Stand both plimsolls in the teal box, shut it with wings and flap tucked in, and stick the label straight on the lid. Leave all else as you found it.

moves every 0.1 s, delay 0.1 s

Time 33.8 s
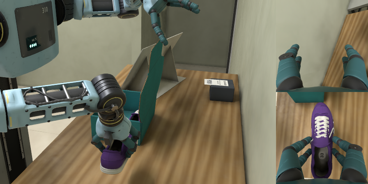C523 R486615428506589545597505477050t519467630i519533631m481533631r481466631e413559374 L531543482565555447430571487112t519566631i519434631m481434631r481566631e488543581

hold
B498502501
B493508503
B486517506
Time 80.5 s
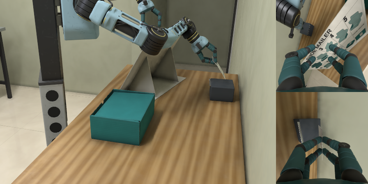C523 R592609605569571486569429486000t519494630i519506630m481506631r481494631e514571547 L522576640543585469410542489034t519525631i519475631m481475631r481525631e464542723

B472479472
B464474465
B457469459
R499499500 B452465454
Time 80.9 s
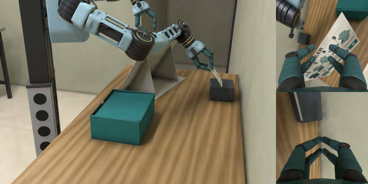C523 R580609577568571480568429480000t519494630i519506630m481506631r481494631e500571529 L513576618540585466409542497034t519525631i519475631m481475631r481525631e464542709

B448462451
B445461448
B443460446
B444460446
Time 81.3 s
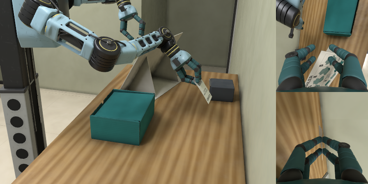C523 R556609534564571470564429470000t519494630i519506630m481506631r481494631e471571500 L495576584535585460410542511034t519525631i519475631m481475631r481525631e460542683

B445461447
B448463450
B452466454
B458469460
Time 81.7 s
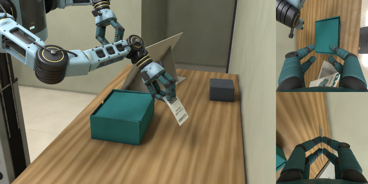C523 R524609493559571461558429460000t519494630i519506630m481506631r481494631e434571472 L472575552529585456413542524034t519525631i519475631m481475631r481525631e452542654

B464474466
B472479472
B480485480
B488491489
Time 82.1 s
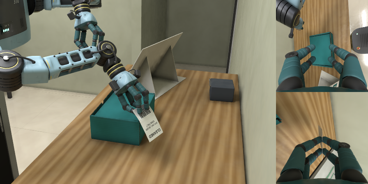C523 R501609471555571455554429455000t519494630i519506630m481506631r481494631e408571457 L455575534524585453415542533034t519525631i519475631m481475631r481525631e445543636

Rt500505499r500514493
hold
hold
hold
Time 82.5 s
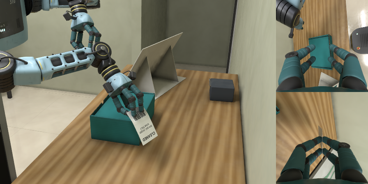C523 R499609469554571455554429454000t519494630i519507630m481506631r481494631e402571455 L453576532523585453416542533034t519525631i519475631m481475631r481525631e443543633

hold
R493494508500498500500 L506505503500493504500t500498500i500501500m500502500r500498500
R490490517500495499500 L516513507500486508500t500494498i500508498m500509497r500492498
R488487524500493499500 L524519511500481511500t500499500i500501500m500502500r500499500
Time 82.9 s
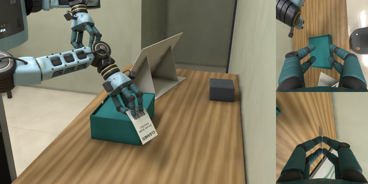C523 R498608470555571455554429455000t519494630i519507630m481506631r481494631e402571455 L454576533523585454414540530032t519524631i519476631m481475631r481524631e443543633

R488486526500492499500 L526520512500480512500t500491498i500513497m500513497r500488497
R487486526500492500500 L525519512500479512500t500502501i500498501m500497501r500503501
R486487527500493500500 L525519512501479511500i500497501m500497501r500503501
R486488527500493500500 L525518512501479511500
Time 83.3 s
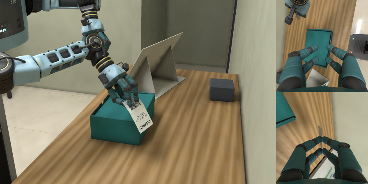C523 R494604479559570460558429460000t519494630i519507630m481506631r481494631e401572453 L463583537521589459404527509021t519520630i519482630m481482630r481518630e442545634

R487490528500493500500 L526519512501479511500
R488491528500493500500 L526518513500478511500
R489491528501493500500 L526518513501478511500
R489492529501493500500e505498506 L527517512501478511500
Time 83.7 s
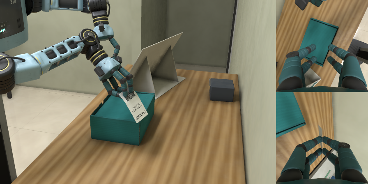C523 R490601488562570465561429465000t519494630i519507630m481506631r481494631e401572454 L472590541518592464402514485030t519523631i519477631m481477631r481523631e442548634

R490493530500494500500 L527517511501478511500
R491494530500494500500 L528517511500478511500
R491495530500494500500 L528517511500479510500
R492496530500494500500 L528517510500479510500e505502489
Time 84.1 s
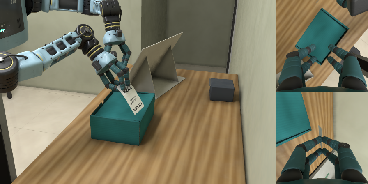C523 R487599498565570470563429469000t519494630i519507630m481506631r481494631e403572456 L482596545514594469408501461030t519523631i519477631m481477631r481523631e443550632

R493497531500494500500 L528517509501478510500
R494499531500494500500 L528517507501478510500
R494500531500494500500 L528517507501478510500
R495502531500494500500 L528518506500478510500
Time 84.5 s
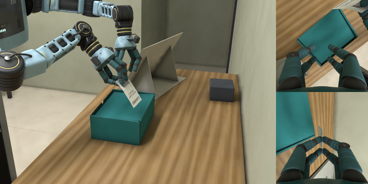C523 R486598507566570474565429473000t519494630i519507630m481506631r481494631e405573461 L490601547509596473419491442030t519523631i519477631m481477631r481523631e444551628

R496504531500494500500e507499516 L527519505500478510500
R497506530500494500500 L526520504500478510500
R498508529500495501500 L525522502500478509500
R499512526500495501500 L523524501500478509500
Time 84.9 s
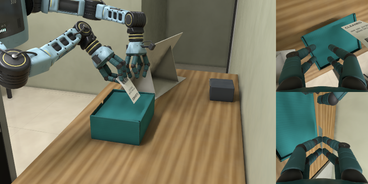C523 R485600519568570479567429478000t519494630i519507630m481506631r481494631e407573466 L501609550503597475441481422030t519523631i519477631m481477631r481523631e446553621

R499515523500495501500 L520524500501479509500
R499512516 L512517500501485506500
L505509499
L500503499500497500500
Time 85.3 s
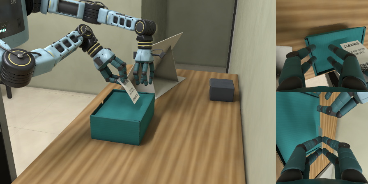C523 R485604526568571482568429482000t519494630i519507630m481506631r481494631e408574471 L507616550498597475461477411030t519523631i519477631m481477631r481523631e448555612

hold
hold
hold
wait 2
R498500498 L498498499
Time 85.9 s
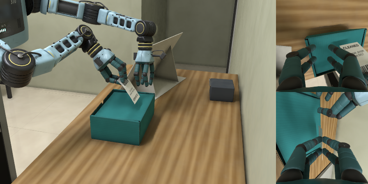C523 R485604527568571482569429482000t519494630i519507630m481506631r481494631e408574472 L507617550499597475462477410030t519523631i519477631m481477631r481523631e448556611

hold
hold
R499499499 L498499499
Rt500505497i500492496m500485492
hold
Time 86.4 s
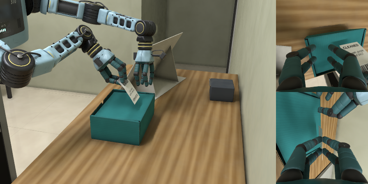C523 R485604526568571482568429482000t519494630i519507630m481506631r481494631e408575471 L507616549499597475462477410030t519523631i519477631m481477631r481523631e448556611

hold
R499506500t500513493i500480489m500474484r500526484
R499512500t500522486i500467476m500462469r500538469 L499500500
R499518501t500527480i500460466m500457458r500543458 L499500499
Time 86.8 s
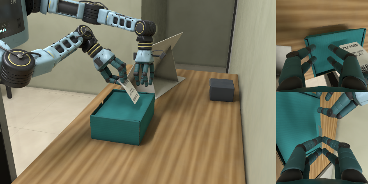C523 R485605526568571482568429482000t519495630i519506630m481506631r481495631e408575471 L507616549499597475462477410030t519523631i519477631m481477631r481523631e448556611

R498519501m500457458r500543458 L499501497
R496518501500500499500m500457458 L498500494501500499500
R493517501 L496500490503500499500
R491517502 L494500485504501499500
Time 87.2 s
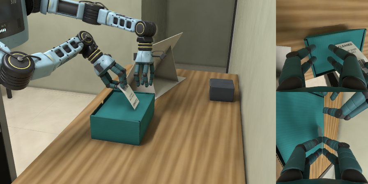C523 R485611527568571482568429482000t519496629i519505629m481505631r481496631e407577472 L507617549499597476462477410030t519523631i519477631m481477631r481523631e448556610

R489516502 L492501480505500499500
R488516502e496505499 L491502475506500498500
R488516502 L489503471507500498500
R489516502 L486504468508500497500
